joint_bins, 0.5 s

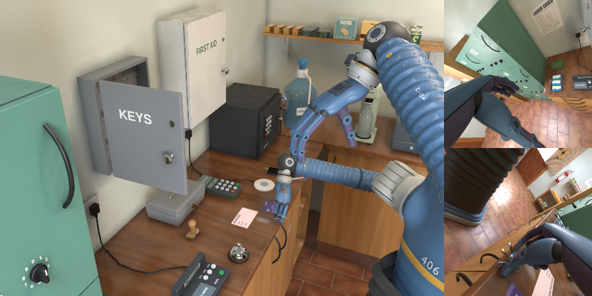R joints -51 34 64 124 -85 92 103, 187 -670 15, 8 -9 -99, 47 88 -4, 26, tips 16 12 144, 15 72 142, 6 34 76, -9 32 69. L joints 126 18 -64 104 96 -115 86, 434 -69 695, 0 0 -100, -100 0 0, 116, tips 15 27 139, 23 -111 142, 6 -111 142, -11 -111 137. Torso joints 474. Camera 883 561 1092, -29 -83 -47, -94 33 -1

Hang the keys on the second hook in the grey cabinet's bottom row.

127 129 133 131 130 131 121 57 128 128 128 128 128 128 129 129 129 128 128 128 128 128 128 128 128 128 128 255 128 128 128 128 128 128 128 128 128 128 128 128 128
